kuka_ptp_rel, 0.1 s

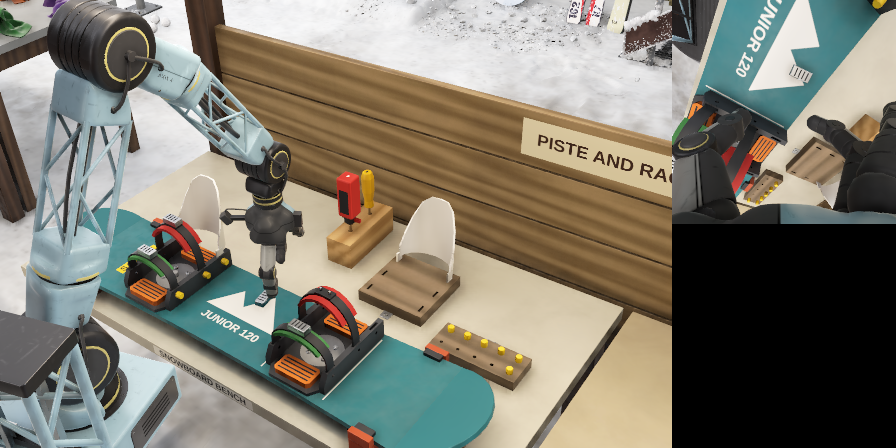R joints 27 17 11 127 -4 35 -28, 534 -145 171, 2 2 -100, 97 24 2, 76, tips 0 -58 176, 30 125 157, 0 41 171, -30 122 159. Torso joints 544. Base. Camera -652 -810 1239, 75 33 -58, 36 -93 -6

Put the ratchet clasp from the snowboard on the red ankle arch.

PTP_REL {A1 -2.57, A2 1.38, A3 -1.33, A4 0.38, A5 -0.04, A6 -2.26, A7 5.84}
GRIP(64.1)
SET_thumb({thumb_x 0.0, thumb_y 2.4, thumb_z -1.0})
SET_middle({middle_x 0.0, middle_y -1.4, middle_z -1.9})
